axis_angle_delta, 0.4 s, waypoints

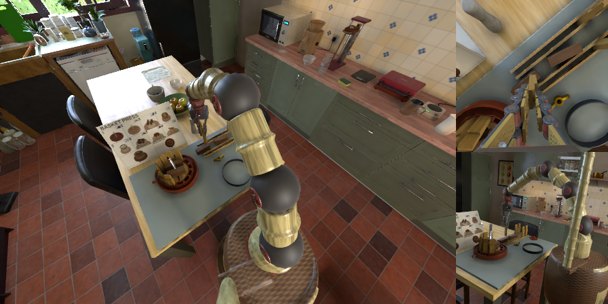R 699 99 197, 0 -1 -100, -34 -94 1, 9. Base. Camera 49 169 911, 53 -19 -83, -33 -94 0

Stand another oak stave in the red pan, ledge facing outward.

position: -4.4 7.1 0.9; rotation: 0.01 0.02 1.00 26.1; gripper: 0.0
base: 0.0 0.0 0.0
